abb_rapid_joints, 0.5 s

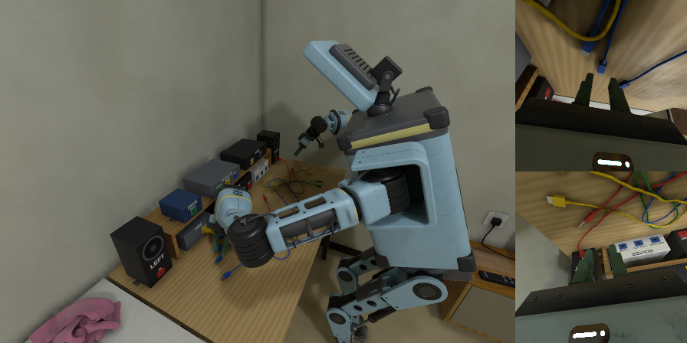R joints 63 81 -47 123 58 -64 45, 478 -404 140, 50 0 -87, 0 100 0, 28. L joints 93 41 -87 92 55 -103 143, 513 332 46, -1 50 -87, -100 -1 0, 28. Torso joints 421. Base. Camera 105 805 706, 41 -78 -48, -89 -46 -1
T_ROB_R: MoveAbsJ [62.6,81.0,-47.4,123.3,57.8,-63.7,45.4], vmax, fine, tool0;
T_ROB_R: g_MoveTo 27.8;
T_ROB_L: MoveAbsJ [93.1,41.2,-87.5,92.5,55.1,-103.0,142.9], vmax, fine, tool0;
T_ROB_L: g_MoveTo 27.8;
Set_torso [421.0];
Set_base [0.0,0.0,0.0];

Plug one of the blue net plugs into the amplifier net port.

T_ROB_L: MoveAbsJ [90.6,39.7,-87.9,89.2,53.0,-100.6,144.0], vmax, fine, tool0;
Set_base [-0.2,0.0,0.0];
